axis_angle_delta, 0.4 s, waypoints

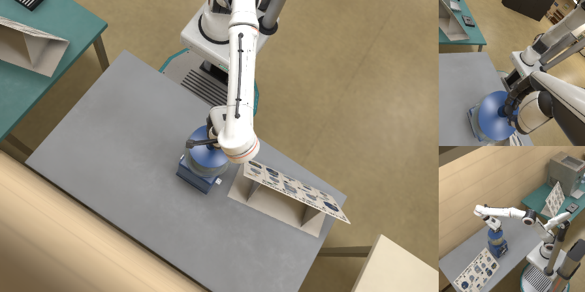R 530 248 1163, 14 8 -99, -84 -52 -16, 15, tips 10 47 175, 35 84 178, 9 82 176, -14 61 80, -31 59 73. Base. Camera 898 313 2263, -31 -3 -95, -52 84 14

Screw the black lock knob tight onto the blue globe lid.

position: 0.1 -0.1 0.0; rotation: 0.05 0.01 -1.00 15.2; gripper: 0.0; thumb: 2.5 2.6 -0.8; index: -0.4 -1.7 -0.6; middle: -0.1 -0.7 -0.3; ring: 0.0 0.0 0.0; little: 0.1 0.0 0.1
base: 0.0 0.0 0.0
